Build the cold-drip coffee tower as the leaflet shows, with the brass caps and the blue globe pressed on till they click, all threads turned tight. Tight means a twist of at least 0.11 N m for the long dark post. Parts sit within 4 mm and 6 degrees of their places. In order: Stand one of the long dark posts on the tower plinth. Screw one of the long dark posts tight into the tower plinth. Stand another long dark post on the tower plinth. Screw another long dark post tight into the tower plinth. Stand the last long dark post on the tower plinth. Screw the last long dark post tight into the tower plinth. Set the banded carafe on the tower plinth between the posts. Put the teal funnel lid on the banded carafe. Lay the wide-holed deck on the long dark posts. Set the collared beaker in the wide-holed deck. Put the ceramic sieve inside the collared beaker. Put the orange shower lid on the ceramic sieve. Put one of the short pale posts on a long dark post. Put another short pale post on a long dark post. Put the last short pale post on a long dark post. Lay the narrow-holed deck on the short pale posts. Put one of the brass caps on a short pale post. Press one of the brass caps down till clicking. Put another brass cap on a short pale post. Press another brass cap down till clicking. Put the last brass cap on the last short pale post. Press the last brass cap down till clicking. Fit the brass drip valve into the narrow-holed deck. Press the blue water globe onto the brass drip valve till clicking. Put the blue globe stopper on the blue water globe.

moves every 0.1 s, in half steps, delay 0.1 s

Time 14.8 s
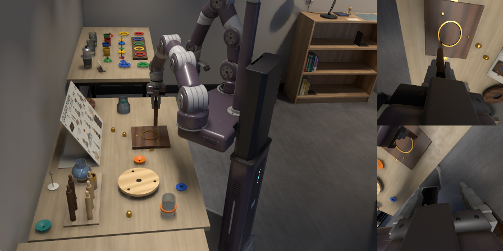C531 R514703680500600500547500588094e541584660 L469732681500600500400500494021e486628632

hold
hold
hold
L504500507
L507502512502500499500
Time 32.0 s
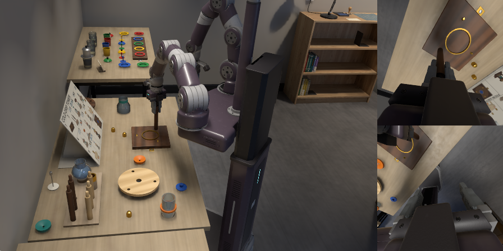C531 R513703680500600500547500588094e541584660 L469740682500600500415500447021e486635634

hold
hold
hold
L503496496500494500500
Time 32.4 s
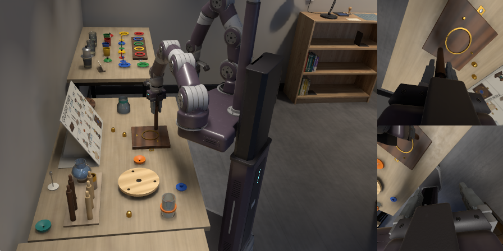C531 R513703680500600500547500588094e541584660 L469740683500600501415500447029e486635634

L501496497500454500500
L501498497500412500500
L501500497500392500500
L501498497501390502500
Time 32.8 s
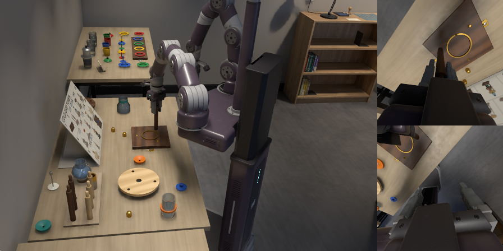C531 R513703680500600500547500588094e541584660 L469740683500600500430500428029e486635634

L501498497501390502500
L501498497500388500500
L499498498502390499500
L499498498503392501500
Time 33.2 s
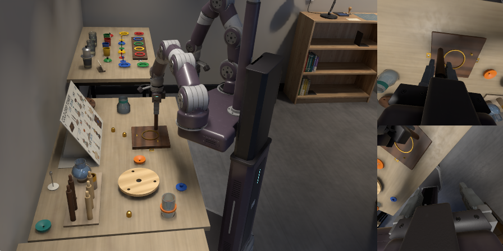C531 R513703680500600500547500588094e541584660 L469740683500600500517500401029e486635634

L501498497500390500500
L501498497500388500500
L501498497500388500500
L501498497500390500500
